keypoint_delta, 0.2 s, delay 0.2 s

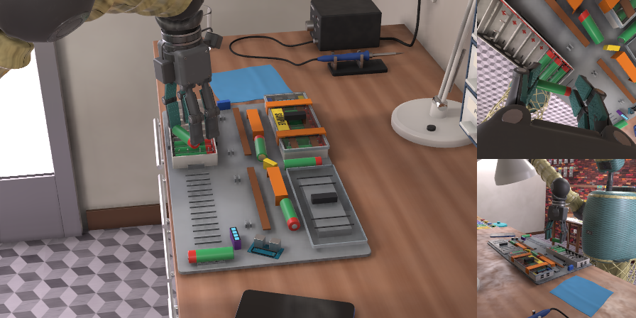R -90 631 1180, 6 100 1, 55 -3 -84, 64. Camera 713, -1 51 86, 100 2 0

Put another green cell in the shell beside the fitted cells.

R492501543479503455529497545
